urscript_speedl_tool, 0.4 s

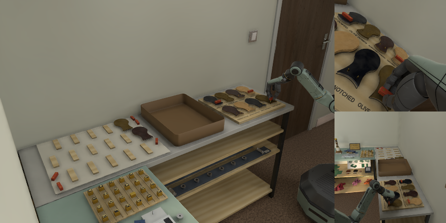R 692 814 1784, 0 100 0, -56 0 83, 8, tips 19 41 148, 30 69 150, 8 68 150, -13 52 67. Base. Camera 879, -1 45 89, 100 2 0

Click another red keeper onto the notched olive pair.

speedl(in_tool([-0.002, 0.001, 0.010, 0.01, 0.02, -0.02]), a=5)
rq_move(255)
set_thumb([0.000, 0.000, 0.000])
set_index([0.000, 0.000, 0.000])
set_middle([0.000, 0.000, 0.000])
set_ring([0.000, 0.000, 0.000])
set_base([0.000, 0.000, 0.000])
